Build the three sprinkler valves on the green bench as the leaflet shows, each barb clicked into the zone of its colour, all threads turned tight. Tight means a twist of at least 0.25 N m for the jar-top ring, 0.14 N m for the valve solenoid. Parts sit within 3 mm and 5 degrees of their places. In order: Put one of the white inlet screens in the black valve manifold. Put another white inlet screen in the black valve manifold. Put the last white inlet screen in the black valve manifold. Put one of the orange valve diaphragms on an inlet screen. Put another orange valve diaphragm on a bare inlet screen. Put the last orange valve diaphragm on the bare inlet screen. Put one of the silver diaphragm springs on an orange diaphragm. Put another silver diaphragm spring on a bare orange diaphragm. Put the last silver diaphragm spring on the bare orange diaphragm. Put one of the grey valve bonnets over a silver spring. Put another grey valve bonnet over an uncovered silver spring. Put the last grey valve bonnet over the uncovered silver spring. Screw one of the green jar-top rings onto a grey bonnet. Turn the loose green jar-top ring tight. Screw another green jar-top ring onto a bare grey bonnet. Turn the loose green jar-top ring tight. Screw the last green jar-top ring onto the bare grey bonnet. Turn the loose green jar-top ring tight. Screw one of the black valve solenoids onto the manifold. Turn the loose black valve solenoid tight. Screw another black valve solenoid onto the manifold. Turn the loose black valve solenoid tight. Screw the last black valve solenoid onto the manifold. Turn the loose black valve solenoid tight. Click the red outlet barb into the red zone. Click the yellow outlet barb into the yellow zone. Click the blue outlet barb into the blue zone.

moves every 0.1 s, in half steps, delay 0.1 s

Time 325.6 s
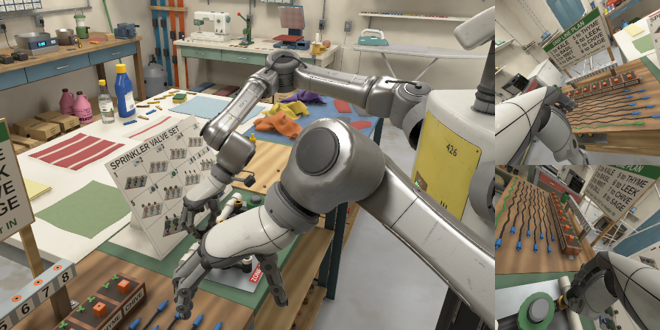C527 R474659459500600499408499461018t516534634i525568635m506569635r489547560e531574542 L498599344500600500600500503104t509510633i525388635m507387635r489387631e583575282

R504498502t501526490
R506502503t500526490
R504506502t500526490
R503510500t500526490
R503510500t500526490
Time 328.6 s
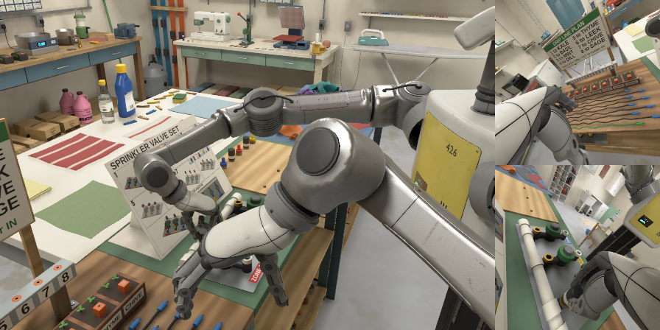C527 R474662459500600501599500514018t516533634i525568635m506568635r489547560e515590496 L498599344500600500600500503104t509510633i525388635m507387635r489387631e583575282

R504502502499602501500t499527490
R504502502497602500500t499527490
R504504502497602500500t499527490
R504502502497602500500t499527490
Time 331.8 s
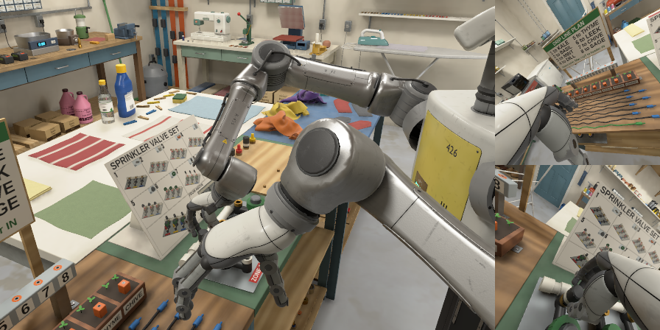C527 R474662458501600501416500555033t515526634i526575635m506576635r489544571e519562509 L498599343500600500600500503104t509510633i525388635m507387635r489387631e583575282

R504498504497396500500t501504500i500496500m500496500
R503498503497394500500t501504500i500496500m500496500
R501498504497418500500i500496500m500496500
R500496503496462501500t500503500i500495500m500495500
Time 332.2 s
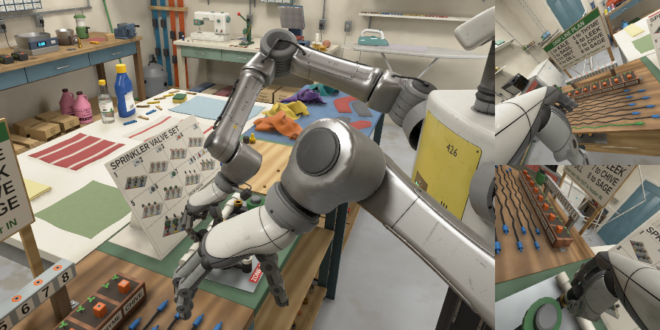C527 R474662459500600502402500479023t515531634i526571635m506571635r489544571e525557525 L498599344500600500600500503104t509510633i525388635m507387635r489387631e583575282

Rt500503500i499500500m501500500
Rt500505499i499497499m500498499
Rt501516495i499493497m500494497r500500497
R501498501499526499500t503526491i499487496m499488495
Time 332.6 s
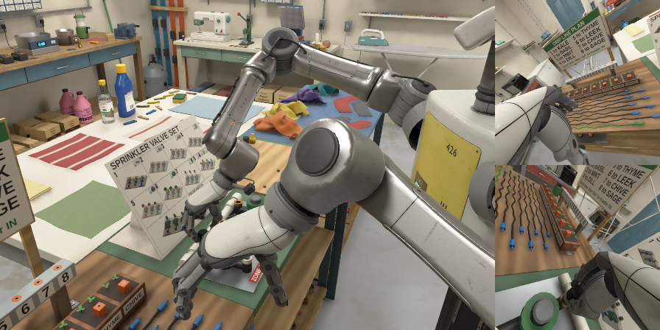C527 R474662459500600500405500470021t515532634i525570636m507569635r489544571e527557528 L498599343500600500600500503104t509510633i525388635m507387635r489387631e583575282

R501498501499568499500t503527490i498486496m500487495r500500497e479510457
R501498501500598500500t503527490i498486496m500487495r500500497
R501498499501608501500t503527490r500500497
R500498500503608500500t503527490r500500497
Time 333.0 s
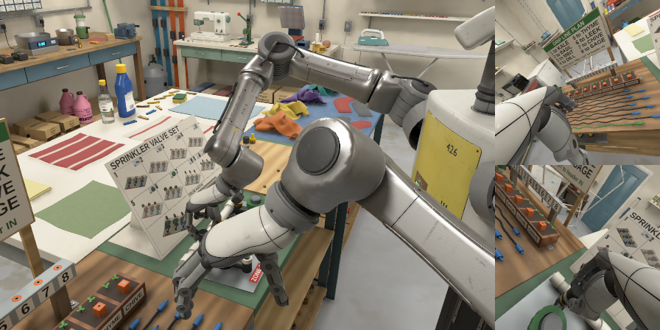C527 R474662459500600499403501523018t516533634i526568635m507568635r489544567e523558521 L498599343500600500600500503104t509510633i525388635m507387635r489387631e583575282

R501498501503608500500t503527490r500500497
R501498501503608500500t503528490r500501497
R501498501500608500500t503528490r500501497e481542430
R501498501500610500500t503528490
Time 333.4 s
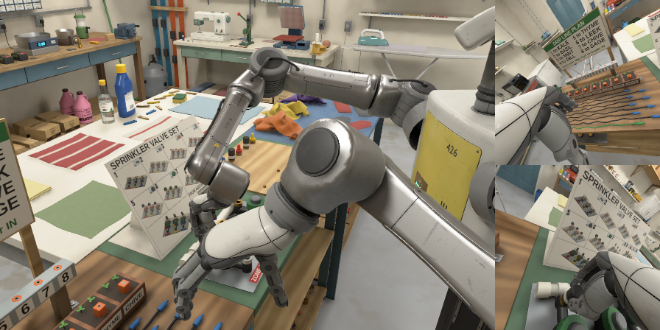C527 R474662458500600500450500587018t516533634i526567635m507568635r489544563e517566505 L498599343500600500600500503104t509510633i525388635m507387635r489387631e583575282

R501498501501608499500t503528489r500501498
R503500503501608499500t503528489
R503498503500608500500t503527489r499501499
R503498503500608500500t503527489r499501499
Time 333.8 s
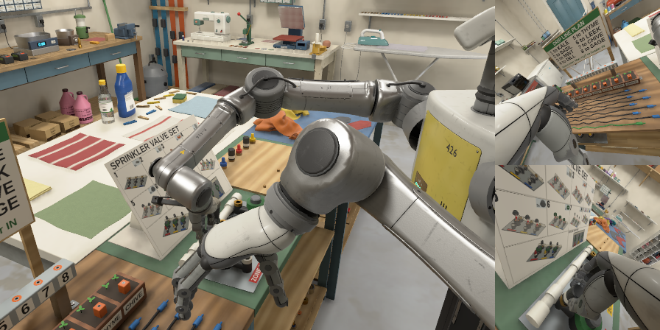C527 R474662458500600500530500595018t516534634i527568635m507568635r489545561e515576495 L498599343500600500600500503104t509510633i525388635m507387635r489387631e583575282

R504500504500608500500t503527489
R504498504500608500500t503527489
R504498504500608500500t503527490
R504500504499606501500t503528490
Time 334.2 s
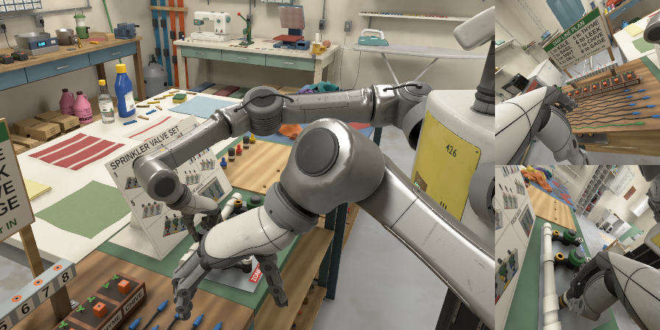C527 R474663458500600500590500543018t516533634i527568635m507568635r488546560e515588493 L498599343500600500600500503104t509510633i525388635m507387635r489387631e583575282

R504498504499606501500t503527490
R504498504497608500500t503527490
R504500504497608500500t503528490
R506500503497608500500t503528490
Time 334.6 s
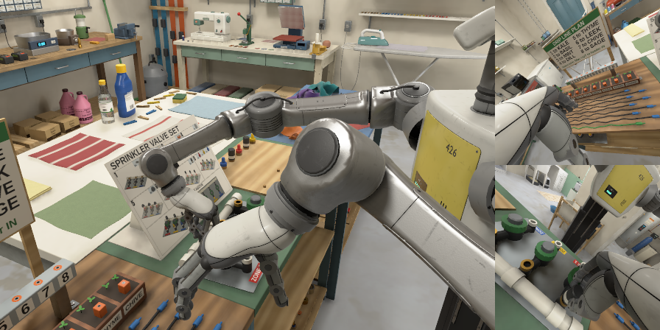C527 R473663459499600501593501464018t516533634i527568635m507567635r488546560e517595506 L498599343500600500600500503104t509510633i525388635m507387635r489387631e583575282

R506498503497608500500t503528490
R506498503497608500500t503528489e544502607
R506500503497608500500t504528489
R506498503497584500500t502515496i498494498m499494498
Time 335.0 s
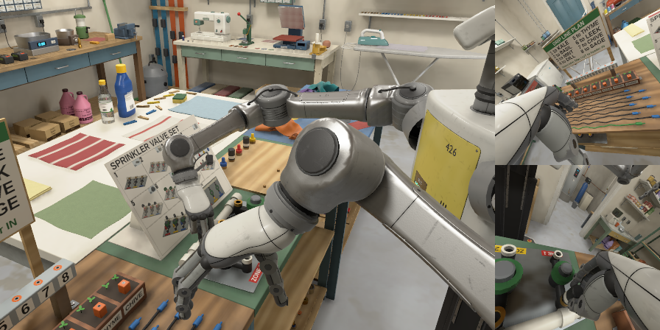C527 R474663459500600501537501407018t516533634i526567635m507567635r488546560e524596530 L498599344500600500600500503104t509510633i525388635m506387635r489387631e584575282

R504498502497542500500t500499500i500499500m500499500
R506498500497512500500i500501500m500501500
hold
R504500502500476500500t500500499i500501500m500501500
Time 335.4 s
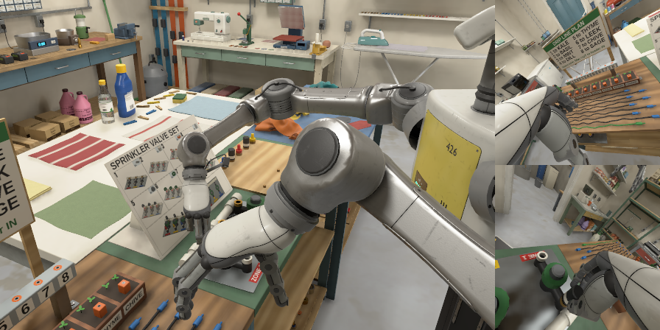C527 R474663459500600500509500400022t515530634i527569636m507569635r488546560e529594540 L498599343500600500600500503104t509510633i525388635m506387635r489387631e583575282

R503500503500432500500i500501500m500501500
R501498501500402500500t499496500i500505500m501505500r500500501
R501498499500394500500t499495500i500506499m501506499r500498505
R503498497501392499500i499505500m500506499r501497507
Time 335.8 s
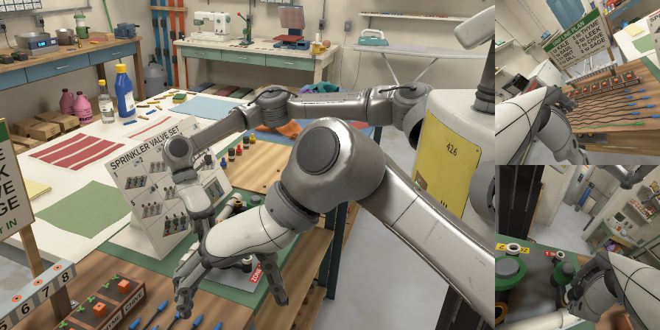C527 R474663459499600499559500419027t515529634i527572635m507572635r488546561e524597529 L498599344500600500600500503104t509510633i525388635m507387635r489387631e583575282

R504498499503392500500t500498500m500502500r501497507
R503496500503392500500r500499506
R503496500503392500500r500500504
R503496500504392502500
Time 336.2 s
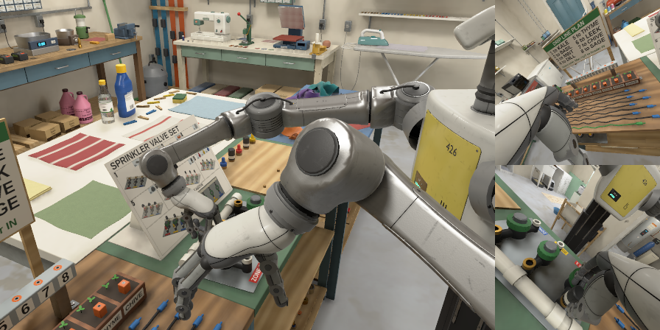C527 R474663459500600498599500488034t515526634i526575635m507576635r489543569e517595506 L498599343500600500600500503104t509510633i525388635m507387635r489387631e583575282

R501496501504392502500
R501496501504392502500r500500501
R501496501501392501500
R503498503501392501500
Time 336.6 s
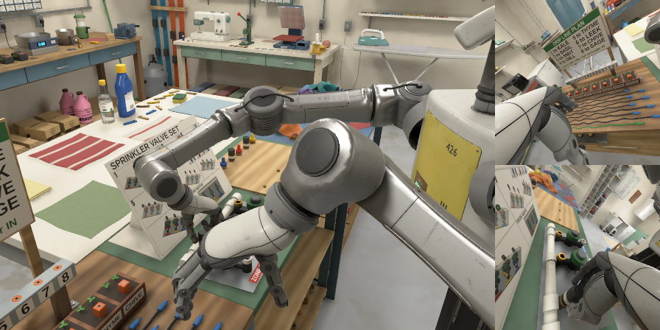C527 R474663458500600499576500565033t515526634i526575635m507576635r489543571e515588494 L498599343500600500600500503104t509510633i525388635m507387635r489387631e583575282

R503498503501394501500
R503496503501394501500e503440509
R503496500501392501500
R503496503501392501500
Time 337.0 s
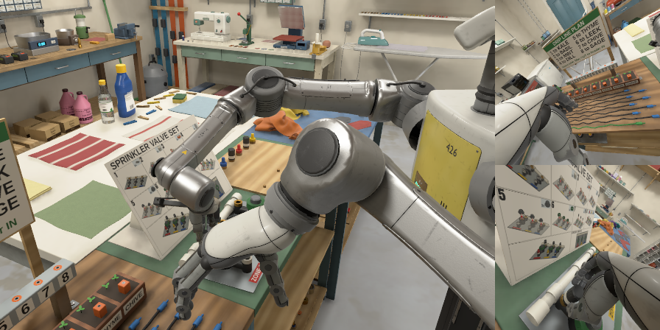C527 R474663459500600500504500600033t515526634i526575635m507576635r489543571e515576496 L498599343500600500600500503104t509510633i525388635m507387635r489387631e583575282

R503496503500394500500
R503498503500396500500
R503498503500396500500
R503498503499394501500t500502500i500496500m499497500
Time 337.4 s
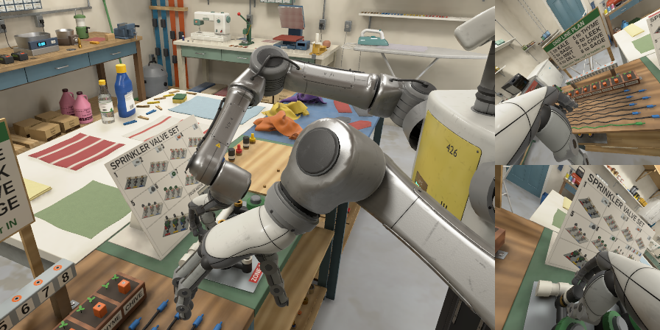C527 R474663459501600501430500571033t515526634i526575635m507576635r489543571e517565505 L498599343500600500600500503104t509510633i525388635m507387635r489387631e583575282

R501496501497394500500t501504500i500495500m499495500
R503498503497394500500i500495500
R503498503497394500500t500503501i500495500m500495500e531486570
R501498504497420500500t500503501i500495500m500495500
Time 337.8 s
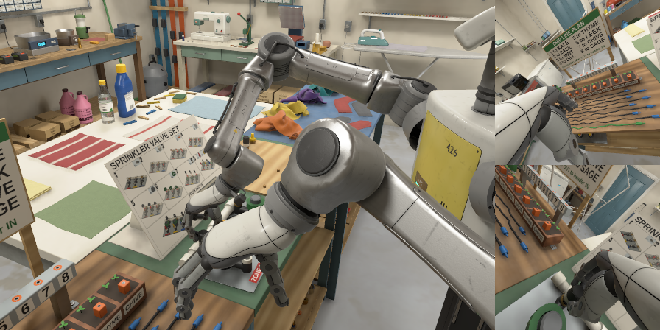C527 R474663458500600502400501496025t515529634i526571636m506571635r489543571e523559522 L498599344500600500600500503104t509510633i525388635m506387635r489387631e583575282

R500496503496462501500t501503500i500499500m500498500
Rt501505500m500501500
Rt500502499i500497499m500499499
Rt501512497i499491498m500493498r500500498
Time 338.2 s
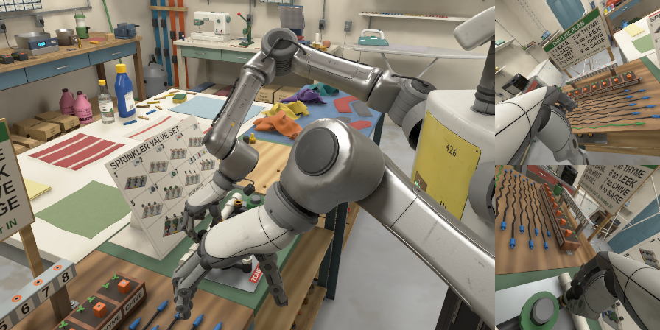C527 R474663459500600501405500469022t515532635i526570636m506570636r489543571e526557528 L498599344500600500600500503104t509510633i525388635m507387635r489387631e583575282

R503498500499526499500t502522492i498486496m500487495r500500497
R503498500499568499500t502525492i498486496m500487495r500500497
R503498500500598500500t502526491r500500497e469518435
R503498500501608501500t503528489i497485494m499487494r500500497
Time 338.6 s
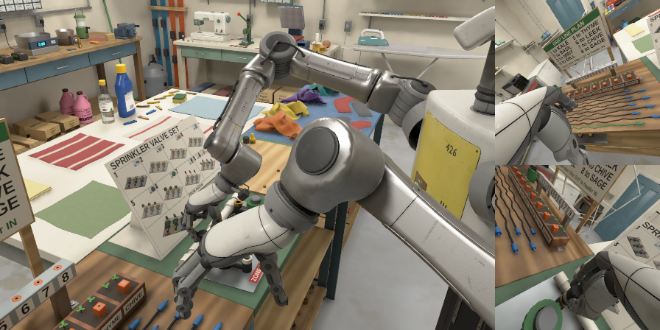C527 R474663459501600499400501503018t516533634i527568636m507567635r489543568e525559526 L498599344500600500600500503104t509510633i525388635m507387635r489387631e583575282

R501498499503608500500t503528489r500500497
R501498499503608500500t503528489i497485495r500500497
R501498501501610501500t503527489r500501497
R501498501500610500500t503527489r500501497
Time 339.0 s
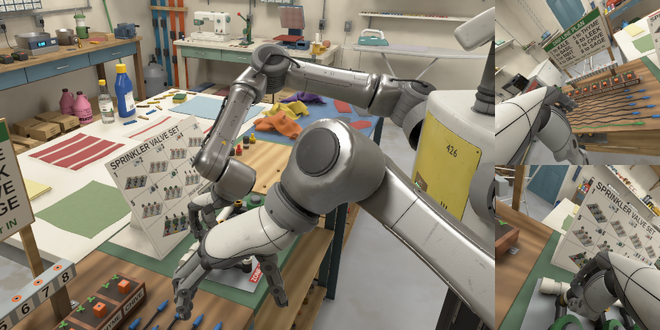C527 R474663459500600500434500575018t516533634i526568636m506567635r489543565e518564509 L498599343500600500600500503104t509510633i525388635m507387635r489387631e583575282

R501498501501608499500t503527490r500501497
R501498501501608499500t503528490r500501498
R501498501500608500500t502528490
R503498503500608500500t502528490r500502499
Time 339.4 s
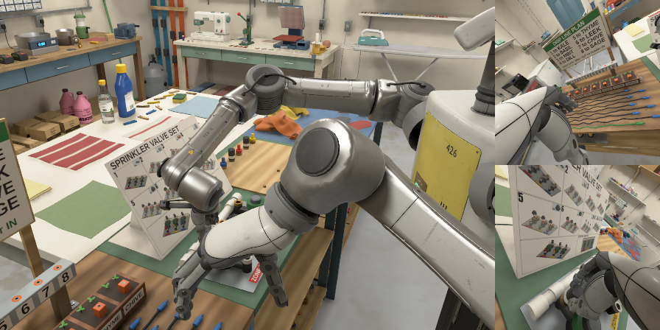C527 R474663458500600500510500599017t516533634i527567636m506567635r489545561e515575497 L498599343500600500600500503104t509510633i525388635m507387635r489387631e583575282

R503498503500608500500t502527490
R503498503500608500500t502528490m500488495
R503498503500608500500t502528490
R503498503500606500500t502528490
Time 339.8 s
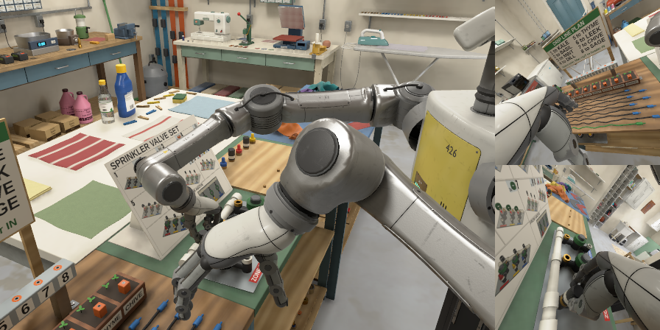C527 R474663458500600500580500560017t516533634i527567636m506567635r489547560e515587493 L498599343500600500600500503104t509510633i525388635m507387635r489387631e583575282

R504498504500606500500t502527489
R504500504499608501500t502527489
R504500504499608501500t502528489e516524578
R504498504497608500500t502528490
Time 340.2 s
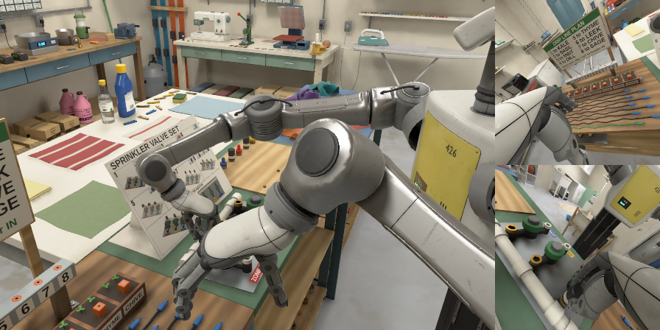C527 R474663458499600501599501483017t516533634i527567636m506567635r489547560e516595501 L498599343500600500600500503104t509510633i525388635m507387635r489387631e583575282

R504498504497608500500t502528490
R504498504497608500500t502528490
R506498503497608500500t502528490
R506498503496608501500t502528490
